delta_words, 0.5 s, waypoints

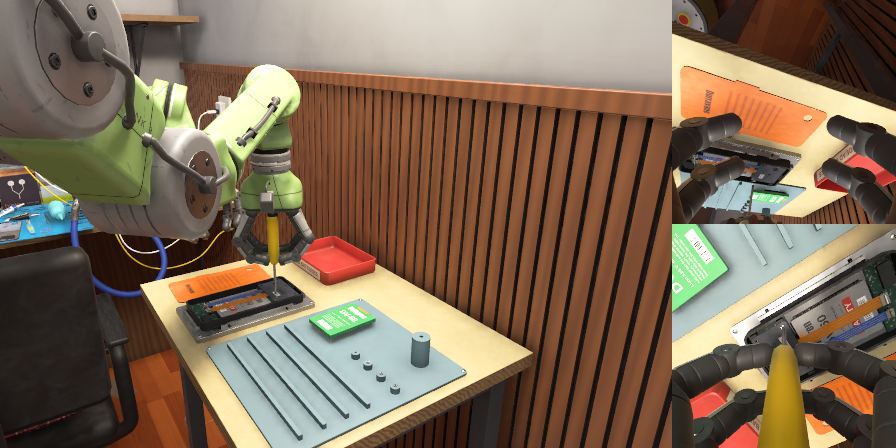R -98 318 718, 0 100 0, -100 0 -6, 11, tips 19 -13 130, 18 14 130, -18 5 129, -18 -5 130. L -225 322 862, 34 91 -25, 60 0 80, 60, tips 18 38 139, 18 -38 139, -18 -38 138, -18 38 138. Base. Camera 1218, 0 34 94, 100 0 0

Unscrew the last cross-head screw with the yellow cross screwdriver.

R left 15 near 10 ccw 65 close 11t500508495i500487493m500489494r500511493 L right 0 close 1t500500500i500500500m500500500r500500500 B500500500
